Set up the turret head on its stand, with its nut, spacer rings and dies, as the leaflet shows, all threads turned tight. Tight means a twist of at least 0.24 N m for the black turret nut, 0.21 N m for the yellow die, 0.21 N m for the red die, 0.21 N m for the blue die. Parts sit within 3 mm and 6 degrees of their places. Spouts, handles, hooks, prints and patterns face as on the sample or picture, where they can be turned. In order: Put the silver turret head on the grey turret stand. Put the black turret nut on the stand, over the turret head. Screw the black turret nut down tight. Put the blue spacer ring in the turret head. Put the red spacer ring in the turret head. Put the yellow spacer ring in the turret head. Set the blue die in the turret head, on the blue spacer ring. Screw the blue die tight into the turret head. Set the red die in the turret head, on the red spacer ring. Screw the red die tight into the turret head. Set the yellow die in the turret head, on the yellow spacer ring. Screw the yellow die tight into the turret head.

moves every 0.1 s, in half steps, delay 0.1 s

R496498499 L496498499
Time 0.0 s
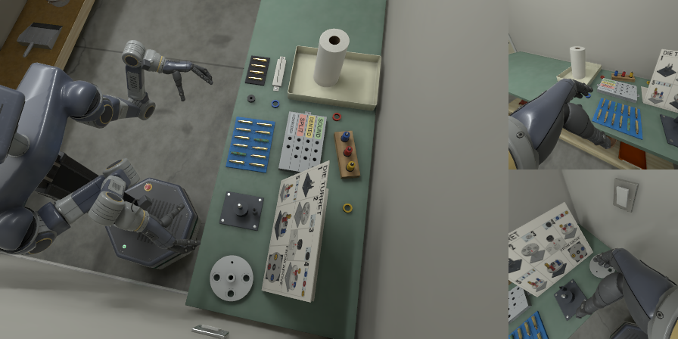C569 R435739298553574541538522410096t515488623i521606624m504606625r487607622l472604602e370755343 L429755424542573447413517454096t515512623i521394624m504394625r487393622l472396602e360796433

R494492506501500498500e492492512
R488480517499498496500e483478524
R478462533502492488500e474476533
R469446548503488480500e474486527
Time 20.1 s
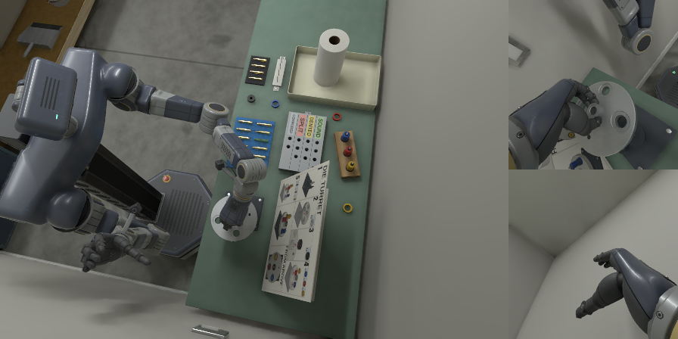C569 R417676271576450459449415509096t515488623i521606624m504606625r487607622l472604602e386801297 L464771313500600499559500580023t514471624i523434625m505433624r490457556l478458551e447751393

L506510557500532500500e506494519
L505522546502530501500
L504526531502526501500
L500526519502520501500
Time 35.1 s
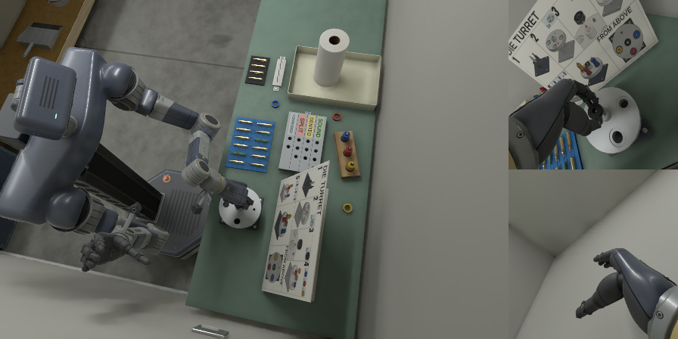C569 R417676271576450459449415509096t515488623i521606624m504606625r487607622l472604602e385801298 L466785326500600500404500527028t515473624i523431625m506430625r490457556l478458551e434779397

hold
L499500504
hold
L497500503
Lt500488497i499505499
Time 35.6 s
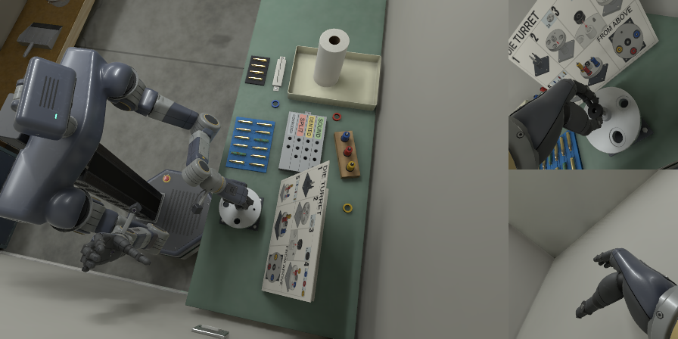C569 R417676271576450459449415509096t515488623i521606624m504606625r487607622l472604602e385801298 L466786326500600500404500528027t515473624i523431625m506430625r490457556l478458551e434779398

hold
Lm500506498
L497504501
L498508499
L498512499
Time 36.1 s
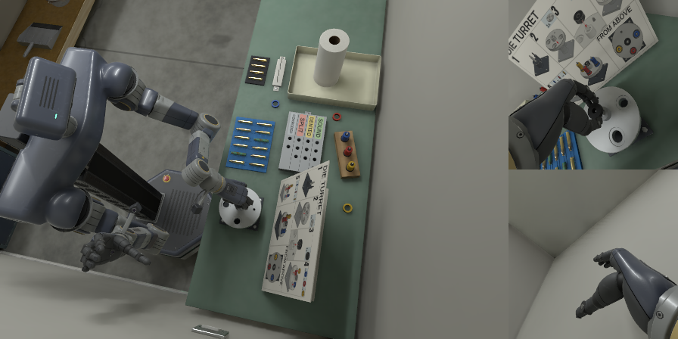C569 R417676271576450459449415509096t515488623i521606624m504606625r487607622l472604602e386801298 L465786326500600500404500528028t515473624i523431625m506430625r490457556l478458551e433779398

L497514501
L499512502
L501508503500500500500
hold
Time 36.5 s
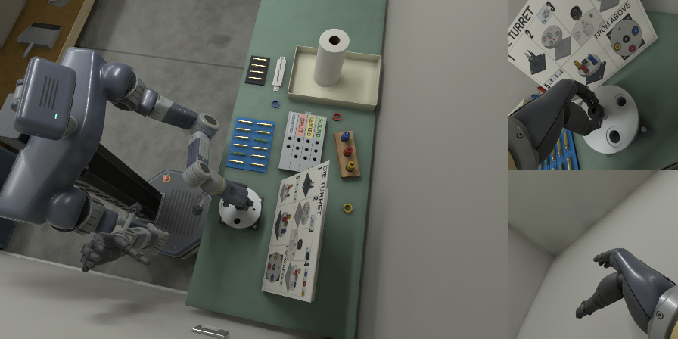C569 R417676271576450459449415509096t515488623i521606624m504606625r487607622l472604602e386801298 L465789326500600500404500528028t515473624i523431625m506430625r490457556l478458551e432781398

L499502502t501487497m500507498
Lt502485496i499506499m500508498
Lt502483495i499507498
L499502502500504500500
L499500502500520500500t501485496i500506499
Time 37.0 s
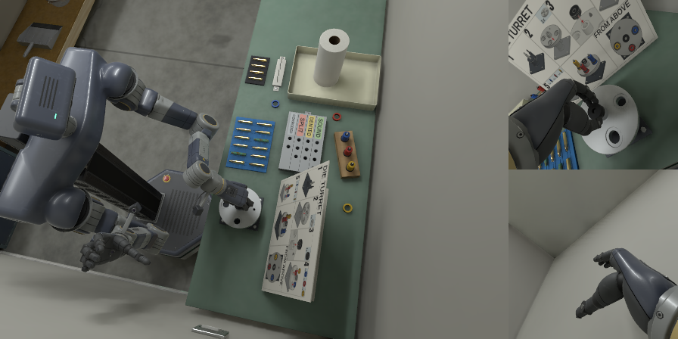C569 R417676271576450459449415509096t515488623i521606624m504606625r487607622l472604602e385801298 L465790326500600500404500528027t515473624i523431625m507430625r490457556l478458551e432781399

L499500502500542500500t501486496i500505499m500507498
L499502502499568502500t500487496m500506498
L499502502499588502500t500487497e506500551
L499502502500596500500i499504499
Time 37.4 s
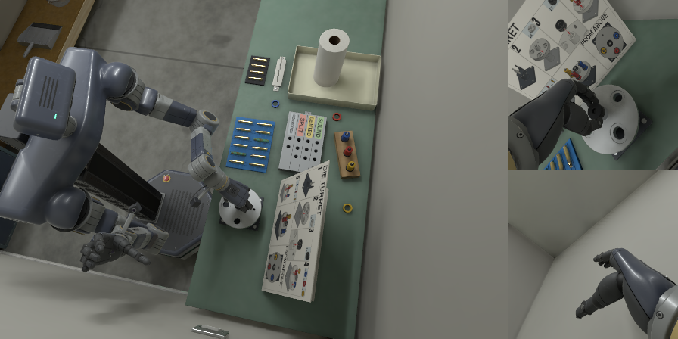C569 R417676271576450459449415509096t515488623i521606624m504606625r487607622l472604602e385801298 L466790326500600500417500556027t516473624i524431625m507431625r490457556l478458551e432782404

L499502502500598500500t500485496i499505499
L500502500500598500500m500506498
L500502500500598500500
L500502500497598501500
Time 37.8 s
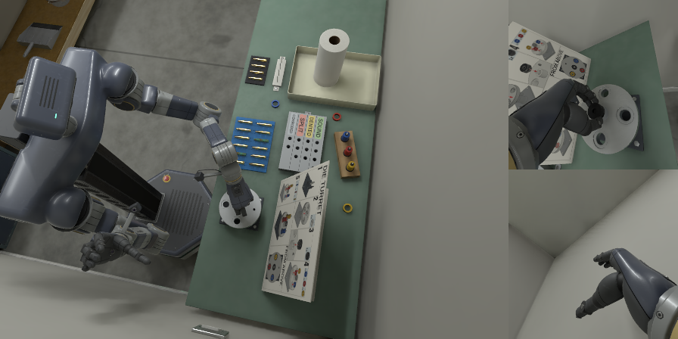C569 R417676271576450459449415509096t515488623i521606624m504606625r487607622l472604602e386801298 L466790326500600501476499597027t516473624i523431625m507431625r490457556l478458551e435779411

L498502499499600502500
L498502499499600502500
L498502499499596502500
L496500499498578499500
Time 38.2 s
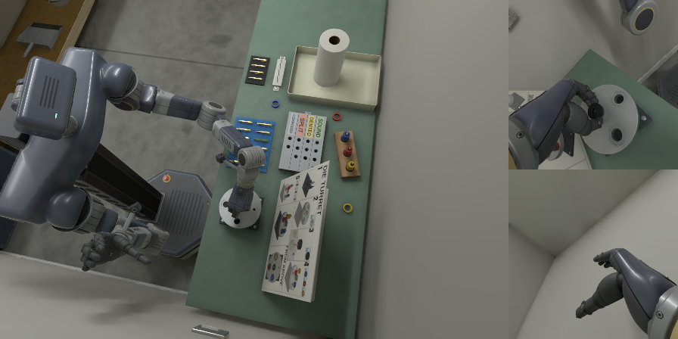C569 R417676271576450459449415509096t515488623i521606624m504606625r487607622l472604602e386801298 L466790326500600501548499588027t516473624i523431625m507431625r490457556l478458551e442769404

L496500499498552499500t500488497i500505499m500505499
L496500499500508500500t500496499i500502500m500502500
L496502499502466501500t500501500i500499500m500499500
L496502501500430500500t500502500i499497500m500498500e489544551
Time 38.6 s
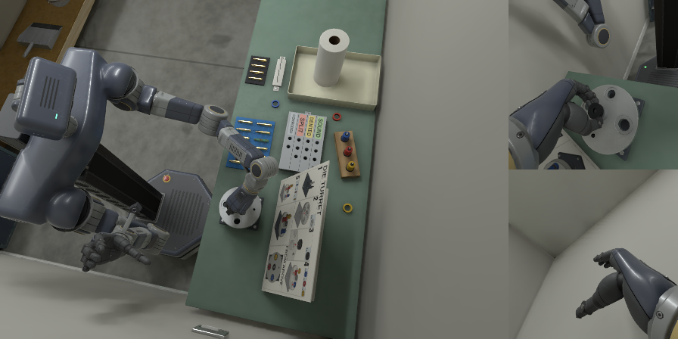C569 R417676271576450459449415509096t515488623i521606624m504606625r487607622l472604602e386801298 L466790326500600500576500565028t516474624i524431625m507430625r490457556l478458551e444762397

L496500501500408500500t500502500i500496500m500497500
L496498501500398500500t500502500i500497500m500497500
L497498501500396500500m500499500
L497498501498398499500t500503500r500501501l500501501
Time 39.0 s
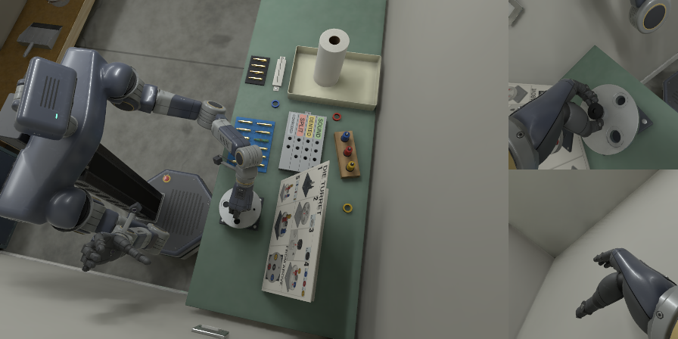C569 R417676271576450459449415509096t515488623i521606624m504606625r487607622l472604602e386801297 L466790326500600501522499598035t516477624i524427625m507427625r490457556l478458551e439773408

L496498499500398500500r500503503l501502504
L498498499500396500500m500499500r500502506l500501503
L498500499500396500500r500501506l501501505
L497500501500396500500r500500503
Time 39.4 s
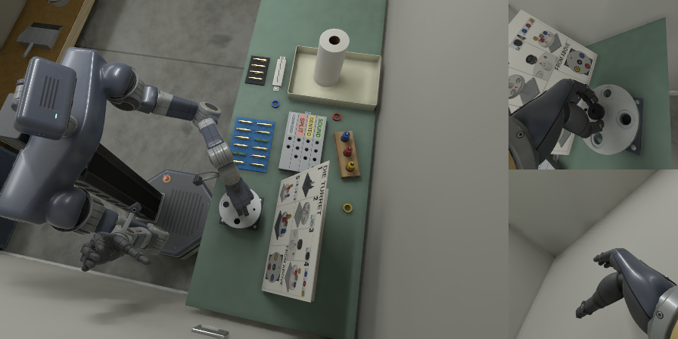C569 R417676271576450459449415509096t515488623i521606624m504606625r487607622l472604602e386801298 L466790326499600500446499584038t515479624i524427625m507427625r490460559l478460554e433781410

L497500501501400498500t500496500i500504500m499504500r500500505l501501505e502490444
L498498499503418499500i500505500
L499498502502444501500t499496500i500505500m500504500
L499498502502490501500t500497500i500502500m500501500
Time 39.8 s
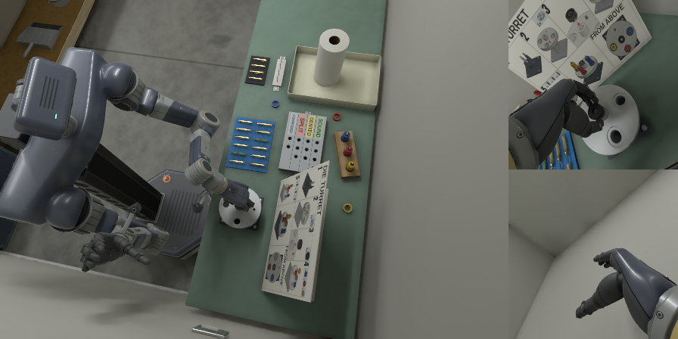C569 R417676271576450459449415509096t515488623i521606624m504606625r487607622l472604602e386801298 L466790326500600500404500528032t516477624i524430625m506429625r490460566l479461559e433780400

L499500502502536501500t501484496i499507498m500507498r500500498l500500498
L499500504500572500500t503472490i498513496m499513495r500500497
L499500504500594500500t502472490i498513496r500500497l501500497e502506562
L499500504500602500500t501475492m500512496r500500497
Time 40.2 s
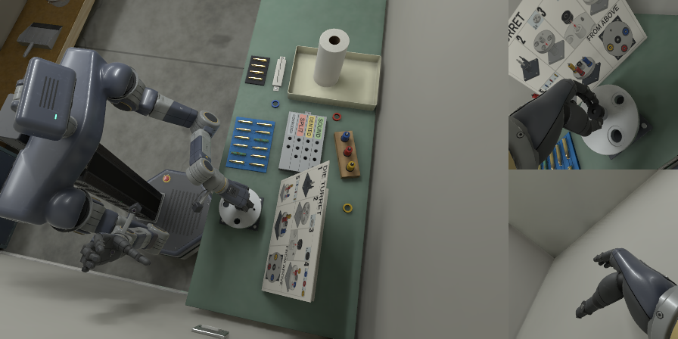C569 R417676271576450459449415509096t515488623i521606624m504606625r487607622l472604602e386801298 L466790326499600501411499545027t516474624i523433625m506432625r490460565l479461558e433781403

L501498503500604500500t500477493i499512497m500511497r500500497l501499497
L501500503497604501500t499480494i499511497m500510497r500500497
L499500502497604501500t499482495i500509498m500508498r500500497l500500498
L499500502498606499500t498486496i500507498m500506498r500499497l500500498
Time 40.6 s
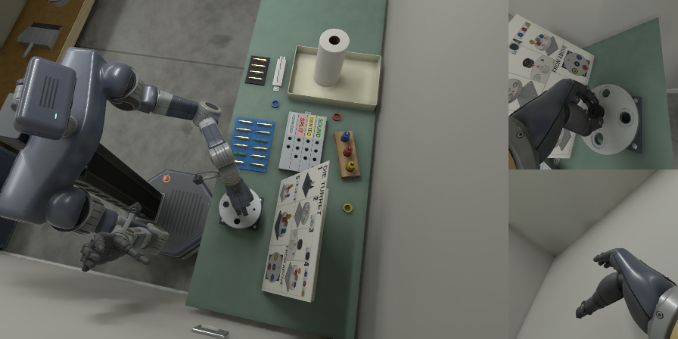C569 R417676271576450459449415509096t515488623i521606624m504606625r487607622l472604602e386801298 L466790326500600501468499595026t517473624i523433625m506432625r490460561l479460555e435779411

L499500502500606500500t498489497i499505499m500505499l500500498
L500500500499604502500t498490498m500504499r500499498l500499498
L500500500499602502500i499505499r500499498
L500498500497584501500t498489497m500505498l500499499
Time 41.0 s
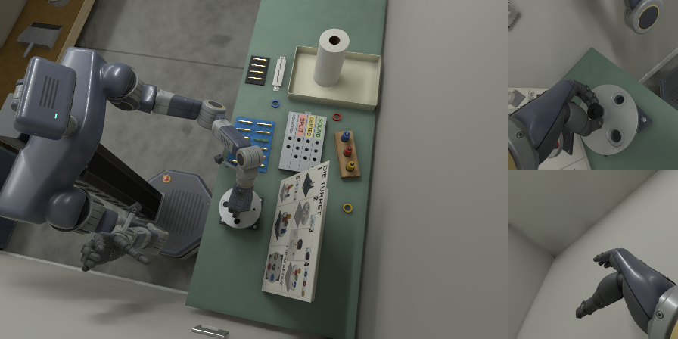C569 R417676271576450459449415509096t515488623i521606624m504606625r487607622l472604602e386801298 L466790326500600501545499589027t516474624i523432625m506431625r490459558l479460552e441769405

L498498499497556501500t499491498i500505499m500504499
L498498499500510500500t499497500i500502500m500501500
L497500501500466500500t500501500i500499500m500499500r500500501l500501501e498518529
L497500501500430500500t500502500i499497500m500498500
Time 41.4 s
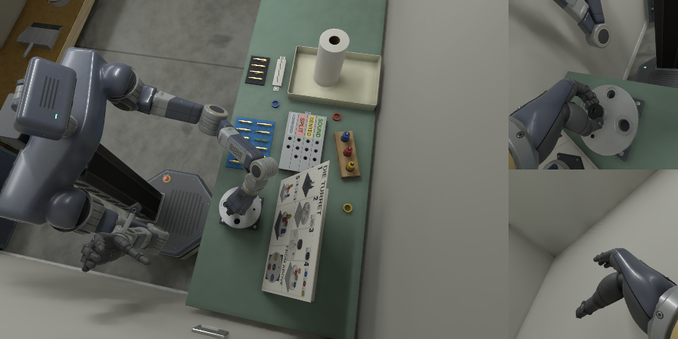C569 R417676271576450459449415509096t515488623i521606624m504606625r487607622l472604602e386801298 L466790326500600501576500565028t516475624i524432625m506431625r490458557l478459551e444761397

L497500501500408500500t501503500i499496500m500497500
L497498501498398499500t501503500i500496500m500496500
L497498501500396500500t500503500i500498500m500498500
L496498501500398500500i500499500m500499500r500500503l500500503
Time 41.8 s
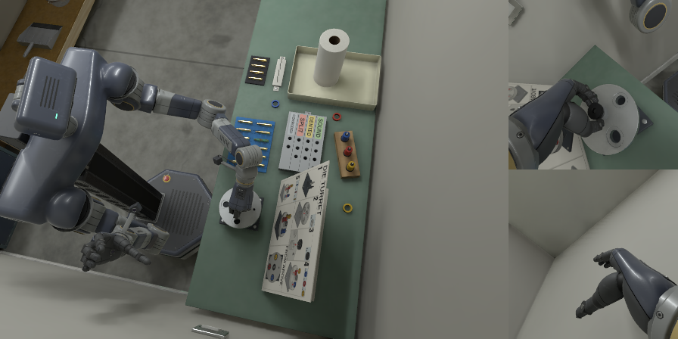C569 R417676271576450459449415509096t515488623i521606624m504606625r487607622l472604602e386801298 L466790326500600501522500598035t516478625i523428625m506428625r490458558l478460552e439773409

L496498501500398500500t499501500i500499500r500500504
L498498499500396500500m500499500r500501503
L500498500500396500500r500500502l501500502e495508473
L498498499501396498500r500500502
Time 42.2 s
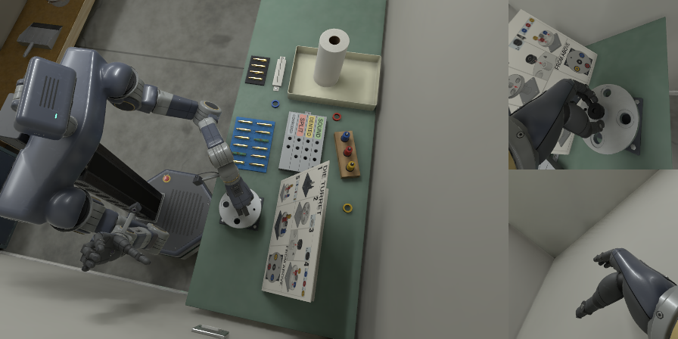C569 R417676271576450459449415509096t515488623i521606624m504606625r487607622l472604602e386801298 L466790326499600500446499584038t516480624i523427625m506427625r490459561l478460555e434780411

L498498499501400498500t500495500i500504500m500504500r500501505l501501504
L498498499500418500500i500505500m500505500r500501504
L499498502502444501500t500495500i500505500m500505500
L499500502503490499500t500497500i500502500m500501500
